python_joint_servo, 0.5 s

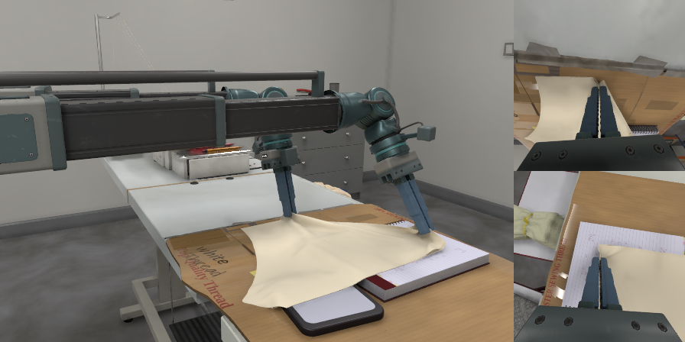R joints -3 199 203 -30 -83 -92, 889 -252 50, 15 -50 -86, -99 -14 -9, 2. L joints -9 141 156 15 -84 -71, 753 -5 26, 5 -27 -96, 98 19 0, 3. Torso joints 523. Camera 293 -759 335, 44 87 -24, 89 -45 0
right.servo_j([-0.045, 0.199, 0.203, -0.531, -1.442, -1.610])
right.gripper.move(0.002)
left.servo_j([-0.158, 0.141, 0.156, 0.267, -1.473, -1.239])
left.gripper.move(0.003)
torso.move(0.523)

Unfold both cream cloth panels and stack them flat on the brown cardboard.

right.servo_j([-0.044, 0.200, 0.204, -0.527, -1.449, -1.615])
right.gripper.move(0.000)
left.servo_j([-0.158, 0.141, 0.156, 0.267, -1.474, -1.240])
left.gripper.move(0.000)
torso.move(0.513)
